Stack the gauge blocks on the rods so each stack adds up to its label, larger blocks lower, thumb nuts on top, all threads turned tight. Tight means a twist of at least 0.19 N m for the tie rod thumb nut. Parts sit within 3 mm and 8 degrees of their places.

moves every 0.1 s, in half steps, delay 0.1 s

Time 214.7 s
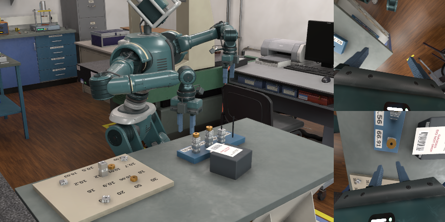C519 R515639591501600500590499457036e443592586 L575622720500600500540500592110e575571795

R423524429500466502500
R423524431500466500500e433478523
R423526429500466500500e444484525
R425524429500466500500
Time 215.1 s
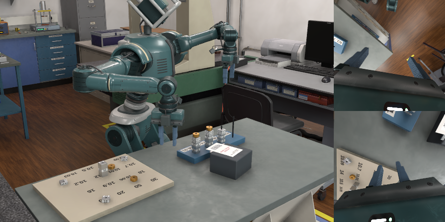C519 R498645575500600501598500481036e427587591 L575622720500600500540500592110e575571795

R425524429500466500500
R423526431498466500500
R425528433498466500500
R435530441500464500500
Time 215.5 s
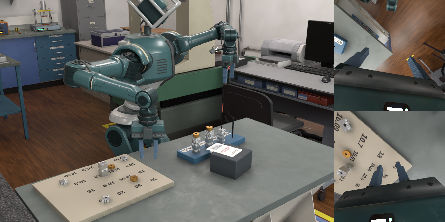C519 R481651560500600500600500506036e418583596 L575622720500600500540500592110e575571795

R446530451500466502500
R466526469500474500500
R482520484500484500500
R492510494498492500500
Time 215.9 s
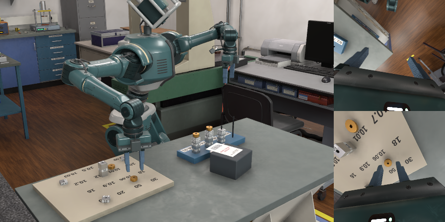C519 R471657551501600501596499528036e416582598 L575622720500600500540500592110e575571795

hold
hold
hold
hold
R500508500
